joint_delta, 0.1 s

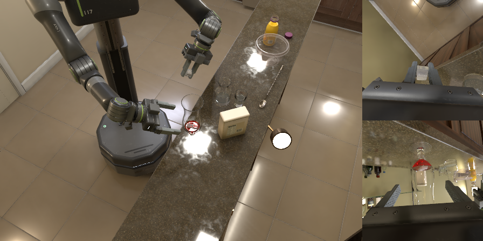R joints 49 -10 55 54 -74 -66, 652 133 1130, 13 87 -47, -99 14 0, 105. L joints 12 39 120 71 -101 29, 439 254 1116, 15 -51 -85, 15 86 -49, 24. Torso joints 905. Camera 1311 -35 2038, -57 17 -80, 31 95 -2

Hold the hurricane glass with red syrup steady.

R502497493498506498500 L572480480468469442498
